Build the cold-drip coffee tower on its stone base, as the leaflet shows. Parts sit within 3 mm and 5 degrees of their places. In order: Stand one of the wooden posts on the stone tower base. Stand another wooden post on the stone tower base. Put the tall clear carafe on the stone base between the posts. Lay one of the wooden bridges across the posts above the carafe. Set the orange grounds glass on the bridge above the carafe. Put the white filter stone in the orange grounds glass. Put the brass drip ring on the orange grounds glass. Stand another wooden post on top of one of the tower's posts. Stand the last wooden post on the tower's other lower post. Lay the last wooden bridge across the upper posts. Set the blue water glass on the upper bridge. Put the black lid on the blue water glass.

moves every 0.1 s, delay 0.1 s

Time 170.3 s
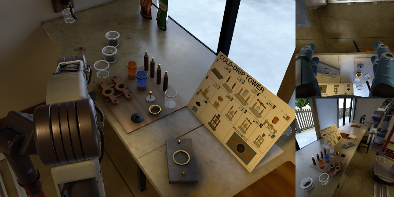C545 R444705425500600500450500587126t518426647i518574647m482574647r482426647e461607340

hold
B500502500
B500509500
B500518500
B500528500
B500536500
B500545500
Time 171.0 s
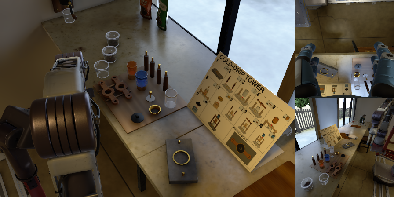C545 R441705430500600500450500587126t518426647i518574647m482574647r482426647e458607345

B500552500
B500558499
B500563499
B500568500
B500572500
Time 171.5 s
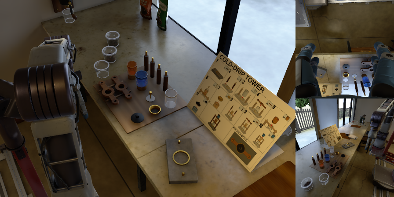C545 R428705453500600500450500587126t518426647i518574647m482574647r482426647e444607368

B500574500
B500574499
B499574500
B499572500
B500570500
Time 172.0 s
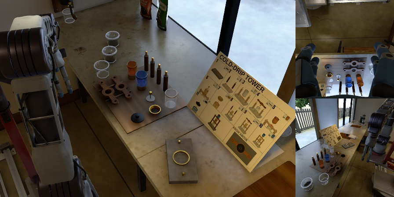C545 R409706486500600500450500587126t518426647i518574647m482574647r482426647e425607401

B500566499
B500561499
B500555500
B500548500
B500540500
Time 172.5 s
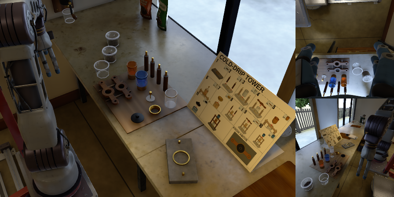C545 R392706514500600500450500587126t518426647i518574647m482574647r482426647e408607429

B500532500
B499523500
B500514500
hold
hold
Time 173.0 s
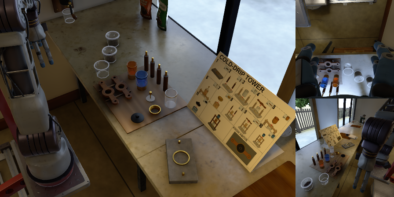C545 R384705527500600500450500587126t518426647i518574647m482574647r482426647e401607442

hold
hold
hold
R508500505t500501500
R519500512t500504500i500496500m500496500r500504500
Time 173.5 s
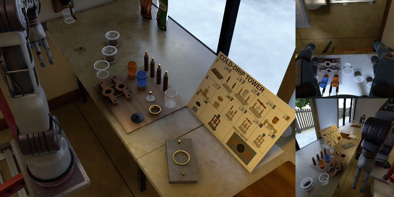C545 R384705527500600500450500587126t518426647i518574647m482574647r482426647e401607442

R532501519500501500500t500507500i500493500m500493500r500507500
R542501524t500510500i500490500m500490500r500510500
R549502525500502500500t500510500i500489500m500489500r500511500
R552502523500502500500t500509500i500489500m500489500r500511500
R554503520500503499500t500506500i500489500m500489500r500511500
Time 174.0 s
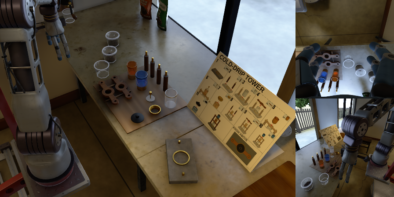C545 R404706538499600500452500588107t518438647i518561647m482561647r482439647e404609449

R555503517500504499500t500505500i500489500m500489500r500511500
R556504514500504499500t500505500i500489500m500489500r500511500
R556504511500504500500t500507500i500489500m500489500r500511500
R556505509501505499500t500508500i500489500m500489500r500511500
R557505507501506499500t500508500i500489500m500489500r500511500
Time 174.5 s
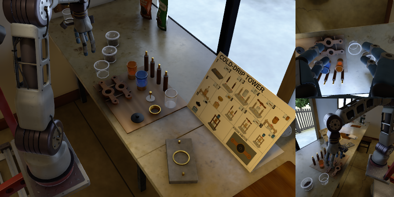C545 R432708544499600500458500591081t518448647i518545647m482545647r482455647e412612458

R557506504500506499500t500508500i500489500m500489500r500511500
R557506502500506500500t500509500i500488500m500488500r500512500
R557507500500506499500t500509500i500488500m500488500r500512500
R557507499500507499500t500509500i500493500m500493500r500507500
R557508497500507499500t500509500i500494500m500494500r500506500
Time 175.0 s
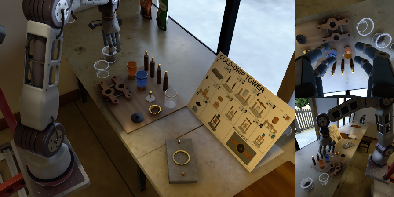C545 R462711545500600500468500595052t518461647i518529647m482529647r482471647e424617465

R556508495500507500500t500510500i500496500m500496500r500504500
R556509493500507500500t500511500
R556510492500508499500t500510498i500485496m500485496r500515496
R556511490500508499500t500501500i500499500m500499500r500501500
R555512489500508499500t500501500
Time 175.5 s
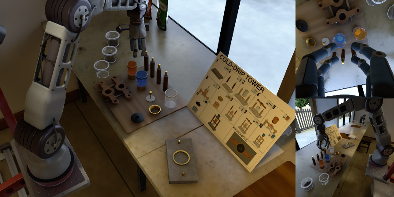C545 R490715542500600500481500598027t518476646i518519646m482519646r482481646e438623469

R554513488500508499500
R553515487500508499500
R551518486500508500500
R547521486500508500500
R534521489500506499500
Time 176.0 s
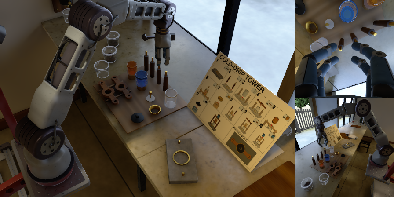C545 R517723535499600500495500600031t518476647i518523647m482523647r482477647e453631471

R521518493500503499500
R509511497
R504505499500501500500
hold
hold
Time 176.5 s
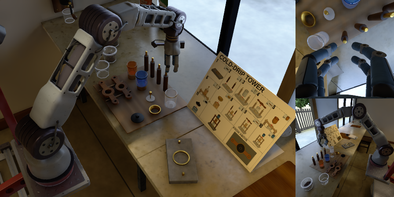C545 R525729532500600500500500600031t518476647i518523647m482523647r482477647e460637472

R499512501
R498526501
R498534500
R499532500
R500526500
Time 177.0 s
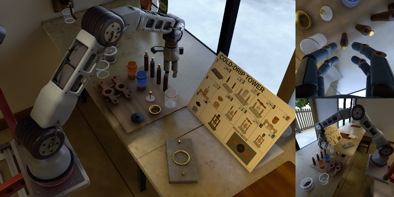C545 R525739532500600500500500600031t518476647i518523647m482523647r482477647e462639474

R500520500t500502500i500497500m500497500r500503500
R500511500t500506500i500494500m500494500r500506500
R500506500t500509500
Rt500505500i500494500m500494500r500506500
Rt500505500i500494500m500494500r500506500
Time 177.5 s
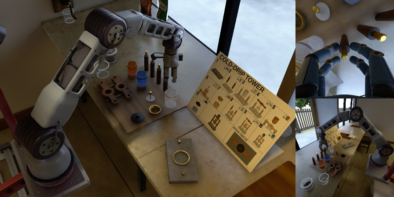C545 R525746532500600500500500600020t518482647i518519647m482519647r482481647e463642475

Rt500504499i500494498m500494498r500506498
Rt500513494i500482492m500483492r500517492
Rt500521490i500471485m500474486r500526486
Rt500523489i500469483m500475486r500525486
R500498500t500523489i500468483
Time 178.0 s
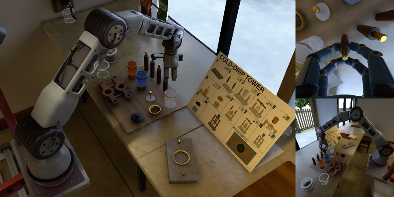C545 R525746532500600500500500600016t518485646i518516646m482505642r482495642e463642475

R500489500m500480489r500520489
R500477499
R501462495
R502452488
R503451476
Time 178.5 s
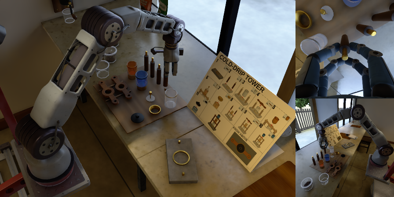C545 R525735531500600500500500600015t518485646i518516646m482505642r482495642e461639473

R504458463
R506468452
R506476446
R506485443
R506490442
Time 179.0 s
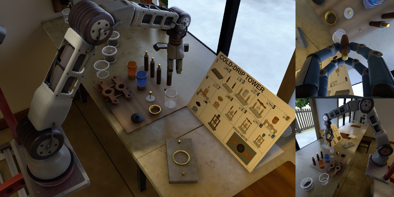C545 R527718509500600500500500600015t518485646i518516646m482505642r482495642e456626459

R506494441
R506497440
R506500440
R506502441
R507504441
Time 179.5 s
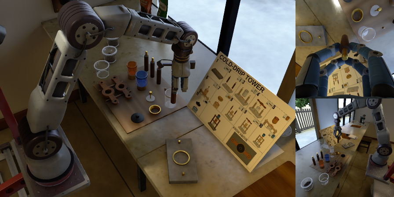C545 R529716479500600500500500600015t518485646i518516646m482505642r482495642e451618443

R506506441
R506508441
R506509441
R507511441
R506512442
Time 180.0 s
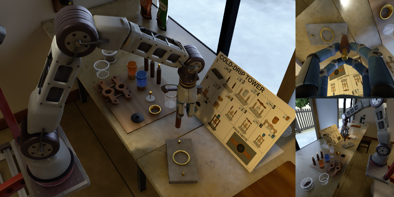C545 R532720448500600500500500600015t518485646i518516646m482505642r482495642e450616431

R506515443
R506517443
R505520445
R505522449
R504522462
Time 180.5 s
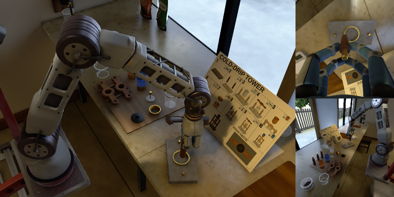C545 R534729420500600500500500600015t518485646i518516646m482505642r482495642e453617421

R502520476
R501512490
hold
R500500500
hold
hold
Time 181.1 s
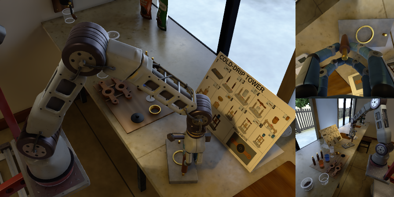C545 R535735411500600500500500600015t518485646i518516646m482505642r482495642e458619417

R499505501500499500500
R499510502
R499513501
R499512500
R500512500
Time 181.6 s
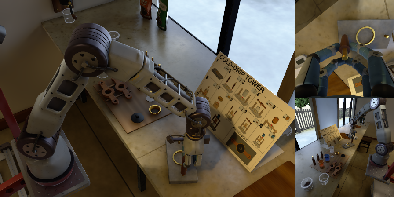C545 R534739411500600500499500600015t518485646i518516646m482505642r482495642e459620417

R500511500
hold
R500502500
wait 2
Rt500512495i500483493m500489495r500511495
R500501500t500499500i500499500m500499500r500501500
Ri500501500m500501500r500499500
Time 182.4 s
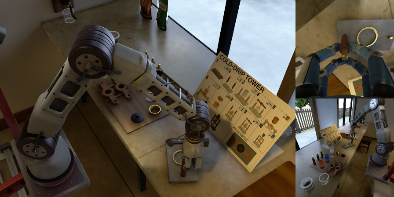C545 R534743411500600500499500600015t518485646i518516646m482505642r482495642e462621416

hold
Rt500500499i500501499m500500499r500500499
Rt500499500m500501500r500499500
Rt500495500i500504500m500505500r500495500
Rt500492500i500507500m500512502r500488502
Rt500494500m500513503r500487503
Rt500498500i500503500m500511503r500489503
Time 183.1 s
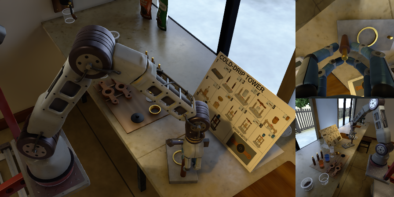C545 R534743411500600500499500600027t518478646i518521646m482511643r482489643e462622416

R500495500m500507502r500493502
R500485500i500499500m500504501r500496501
R500471503
R499457508
R498451517m500501500r500499500
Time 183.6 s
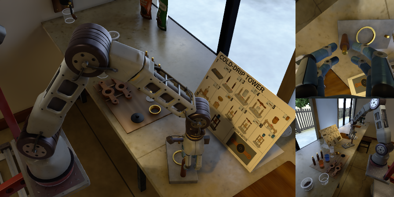C545 R534737411500600500499500600032t518476646i518524646m482523646r482477646e459620417

R495455530
R494464543
R493472551
R493479555
R492485557
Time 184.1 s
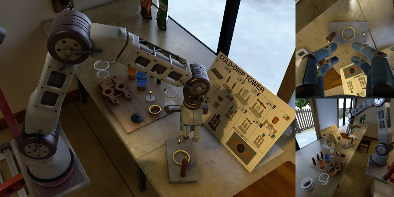C545 R532716428500600499499501600032t518476646i518524646m482524646r482476646e447614423

R491490558
R491493559
R491496559
R492499559
R492501559
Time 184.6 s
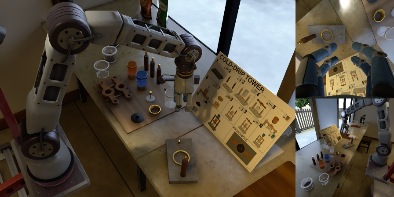C545 R528711458500600499499501600032t518476646i518524646m482524646r482476646e445614433

R491502560
R491504559
R491505559
R491507559
R491508559
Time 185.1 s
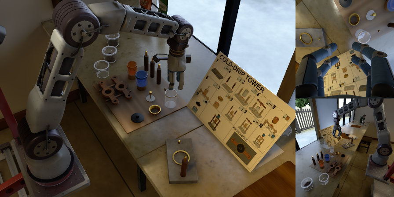C545 R525712485500600499499501600032t518476646i518524646m482524646r482476646e448618445

R492510558
R492510558
R491512558
R491514558
R492517556
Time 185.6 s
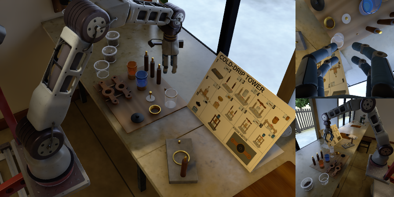C545 R521717518500600499499501600032t518476646i518524646m482524646r482476646e453626461

R492519554
R493521547
R495521533
R497516518
R499508507
